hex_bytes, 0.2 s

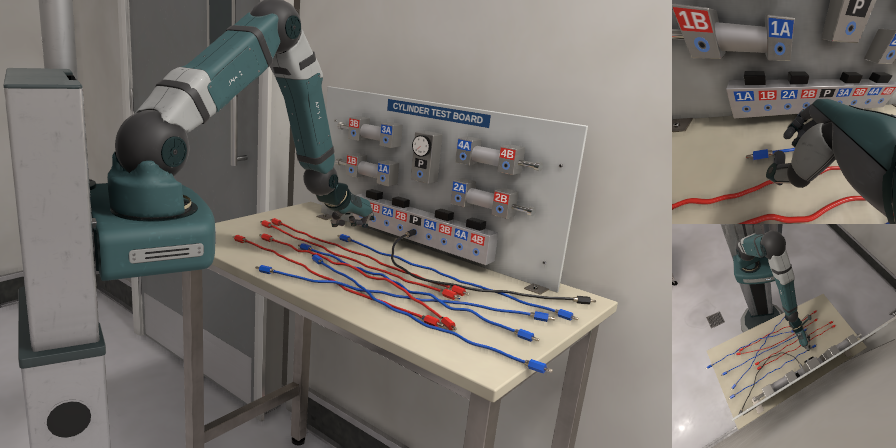R 60 493 1514, -15 81 56, 97 0 26, 13, tips 17 27 107, 17 67 108, 7 43 74. Base. Camera 1396, 2 31 95, 100 -5 0

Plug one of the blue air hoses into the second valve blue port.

8007F98017FF7F57F9DCB800800800800800800800800800800800800
